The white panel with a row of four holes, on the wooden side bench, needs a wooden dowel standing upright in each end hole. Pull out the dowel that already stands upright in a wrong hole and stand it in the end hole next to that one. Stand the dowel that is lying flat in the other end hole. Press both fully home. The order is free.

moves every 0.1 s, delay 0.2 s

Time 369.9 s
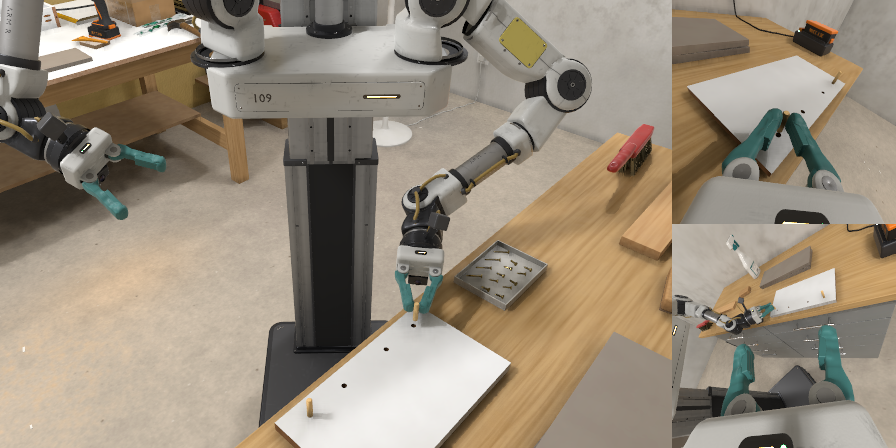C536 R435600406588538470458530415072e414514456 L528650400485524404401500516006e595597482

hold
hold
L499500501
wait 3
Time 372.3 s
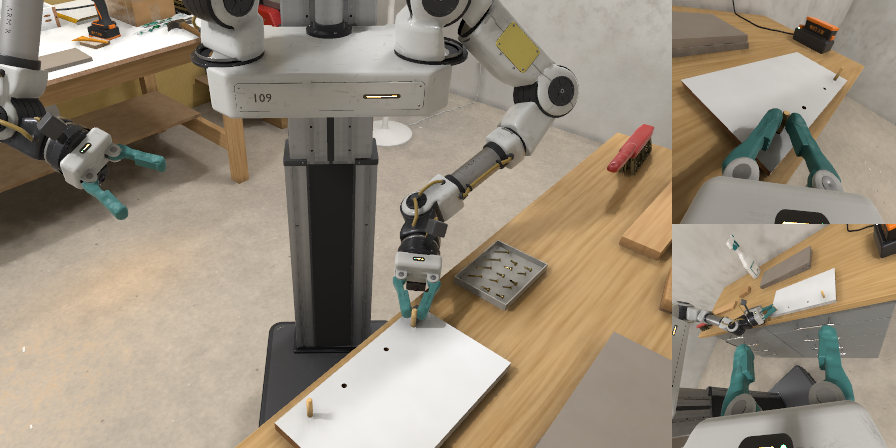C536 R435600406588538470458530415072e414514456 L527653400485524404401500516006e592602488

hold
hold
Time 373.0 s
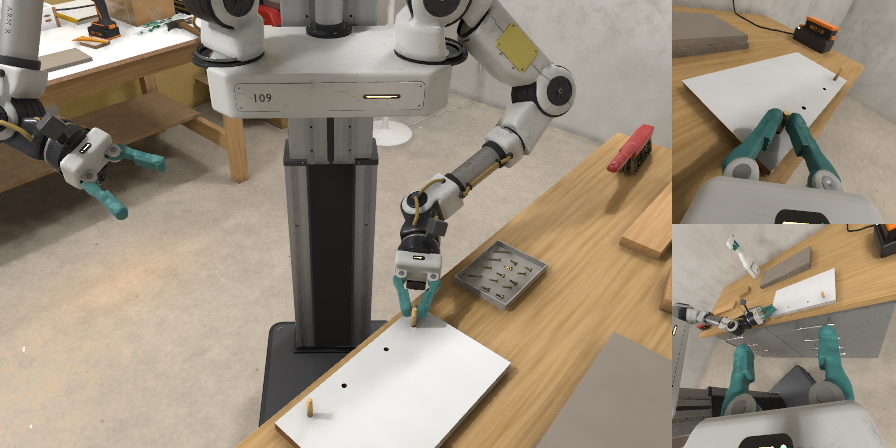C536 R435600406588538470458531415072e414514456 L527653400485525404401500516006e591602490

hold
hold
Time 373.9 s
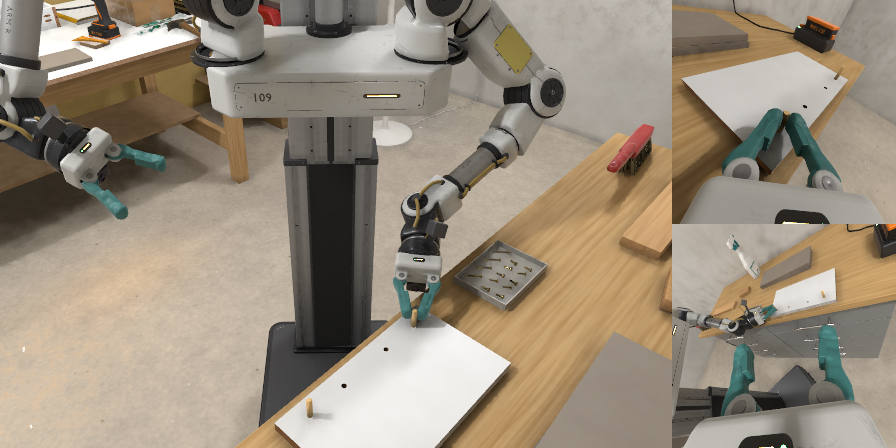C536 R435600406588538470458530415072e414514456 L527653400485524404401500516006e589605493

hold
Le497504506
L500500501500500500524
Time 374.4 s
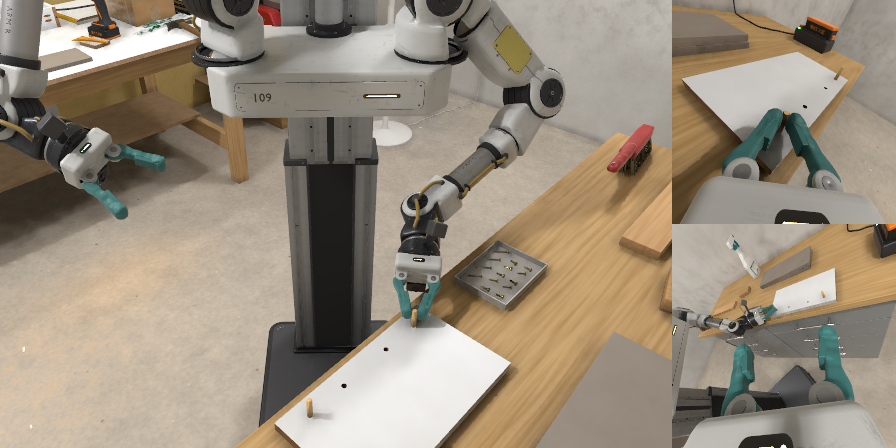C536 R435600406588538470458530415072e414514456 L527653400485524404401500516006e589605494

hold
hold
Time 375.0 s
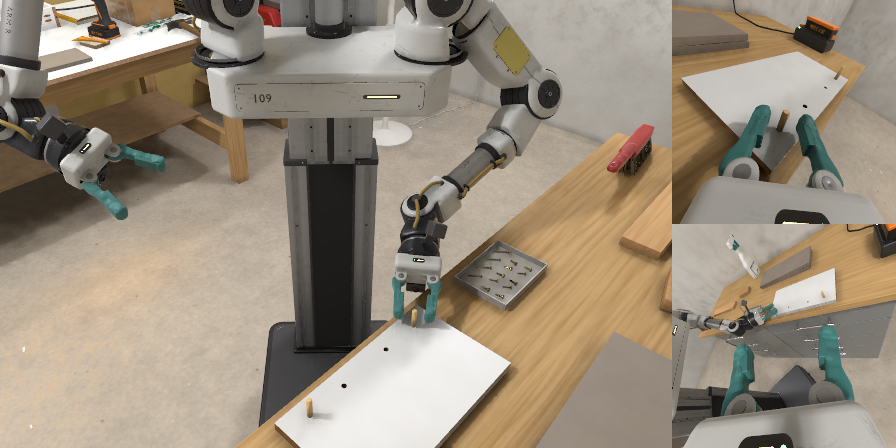C536 R435600406588538470458531415072e414514456 L527653400485524404401500516030e588606495

L504484520500500500540e505492523
L504477525500500500528e507488527
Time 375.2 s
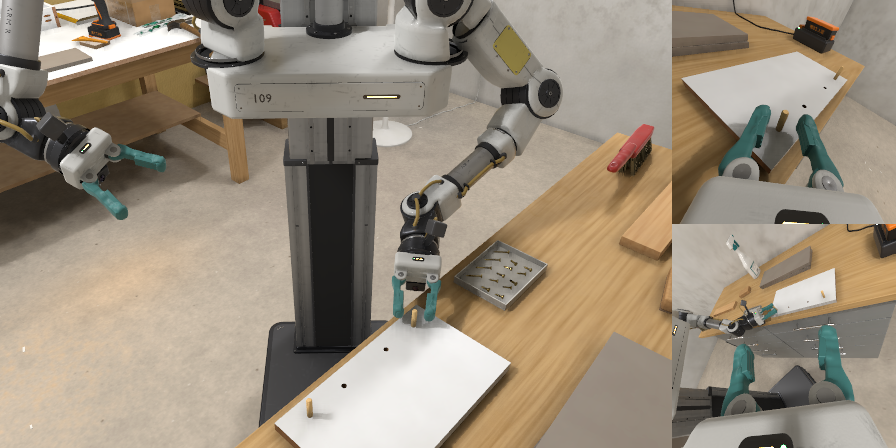C536 R435600406588538470458531415072e414514456 L527653401485524404401500516030e589605496

L504468529e512480527
L504463530e515474523
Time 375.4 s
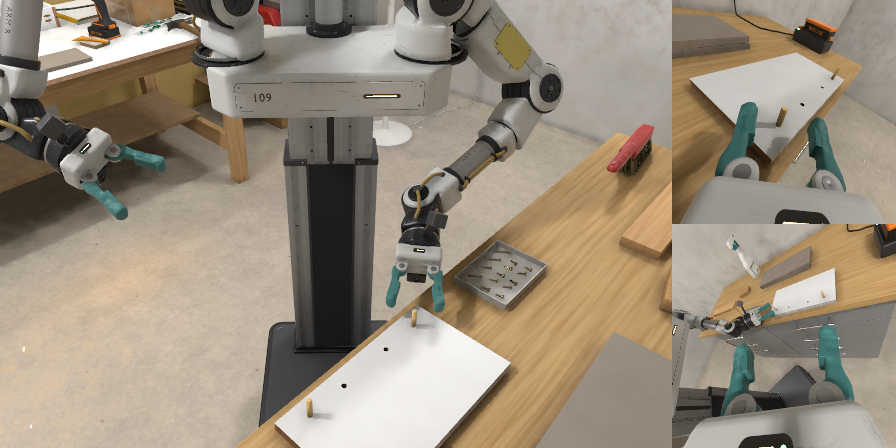C536 R435600406588538470458531415072e414514456 L528650404485524404401500516069e590604500

L504466526
L503475518
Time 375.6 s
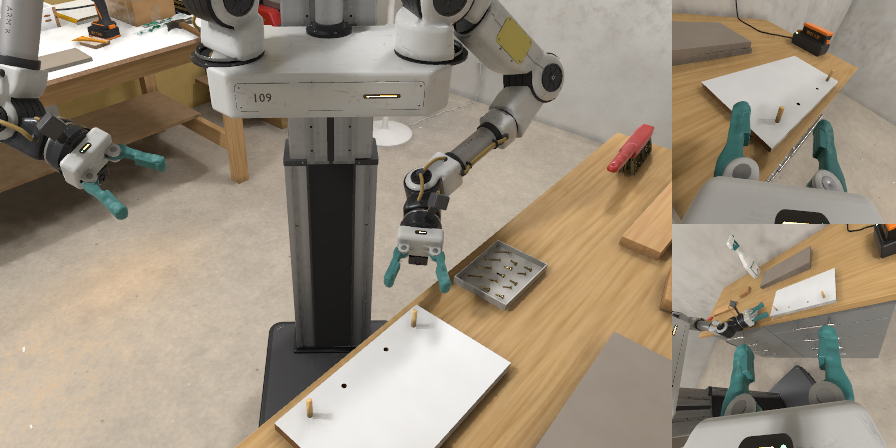C536 R435600406588538470458531415072e414514456 L529644410485524404401500516072e592600505

L502486510
hold
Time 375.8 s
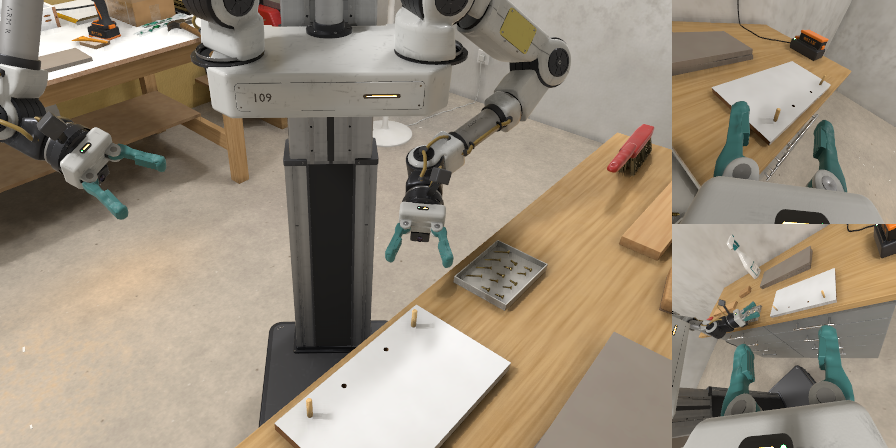C536 R435600406588538470458530415072e414514456 L530637415485525404401500516072e595595509

hold
hold
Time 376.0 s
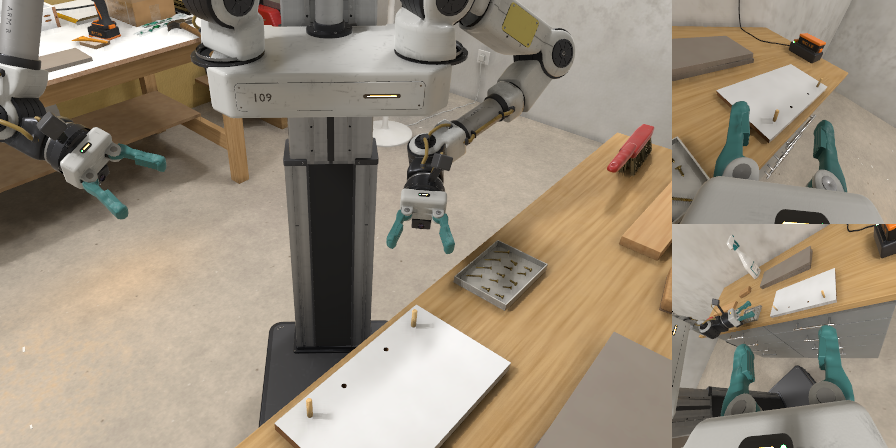C536 R435600406588538470458530415072e414514456 L530634418485525404401500516072e596592511

hold
hold
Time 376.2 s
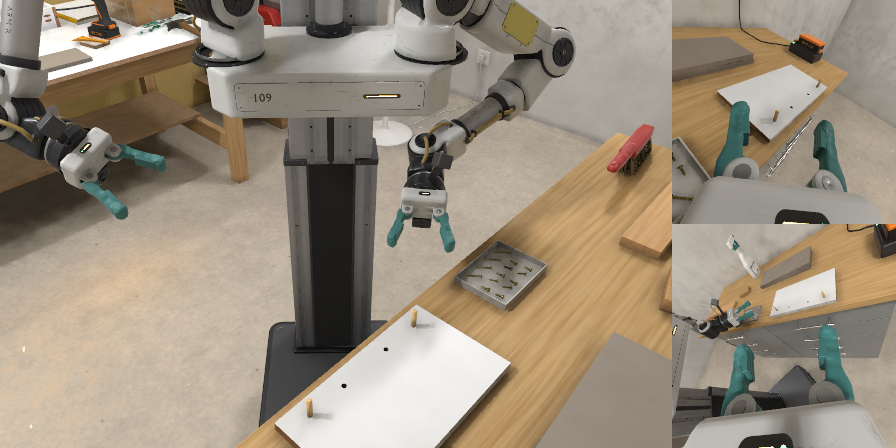C536 R435600406588538470458530415072e414514456 L530634418485524404401500516072e596592511

hold
hold
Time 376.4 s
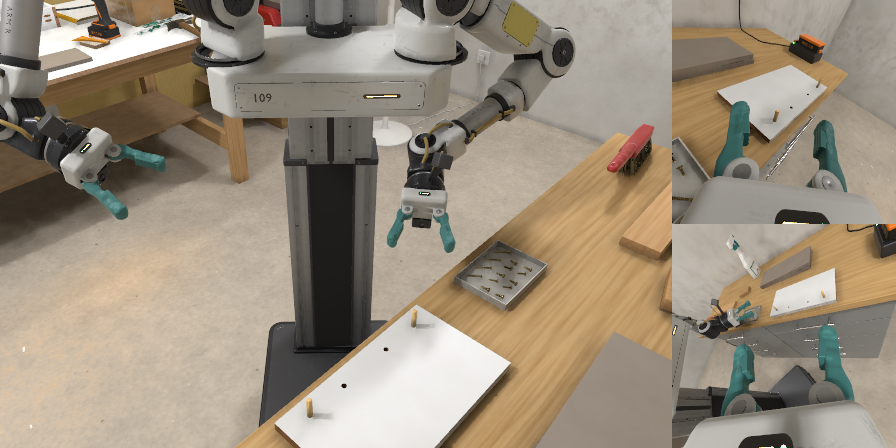C536 R435600406588538470458530415072e414514456 L530634418485524404401500516072e596592511

hold
hold
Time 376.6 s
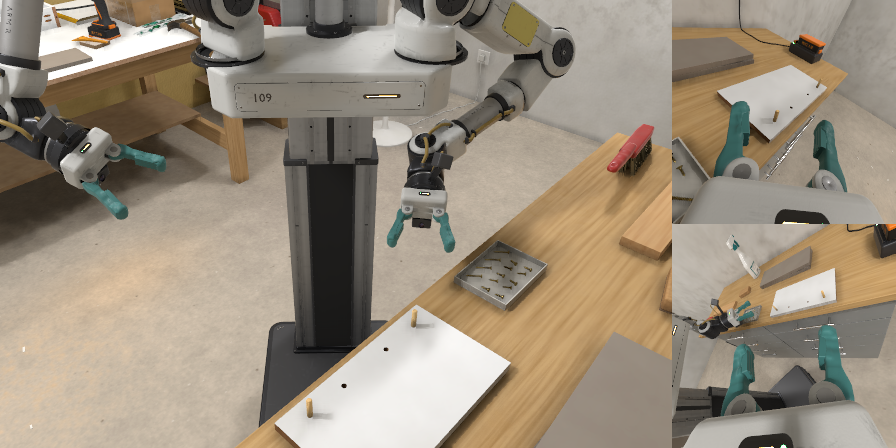C536 R435600406588538470458530415072e414514456 L530634418485524404401500516072e596592511

hold
hold
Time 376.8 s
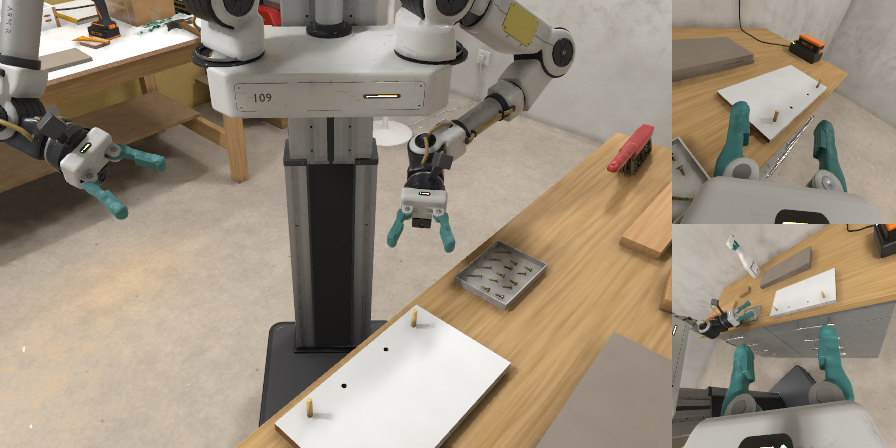C536 R435600406588538470458530415072e414514456 L530634418485524404401500516072e596592511

done
